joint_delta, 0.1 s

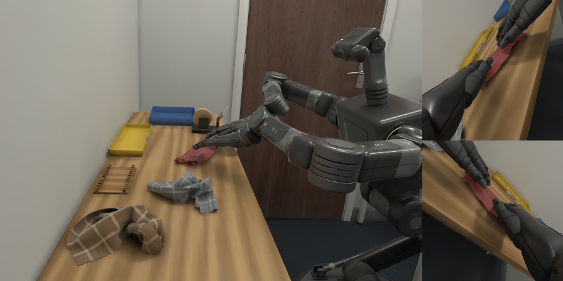R joints 125 54 -103 136 -133 82 -94, 511 -180 809, 21 -7 -97, 98 2 21, 28, tips 55 104 74, 27 141 100, 5 153 102, -18 145 98, -40 123 85. L joints 113 30 -92 108 58 -53 45, 573 -28 809, 20 -10 -98, -69 69 -21, 29, tips 56 -104 74, 27 -144 97, 4 -153 101, -17 -145 97, -40 -123 85. Torso joints 100. Base. Camera 710 984 1231, -9 -94 -32, -100 8 6

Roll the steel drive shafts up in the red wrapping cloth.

R485493489494476500504501t500500500i500503495m500500501r500500500l500500500 L487496493497473503505500t499500500i500500500m500500499r499500500l500499500 B500500500
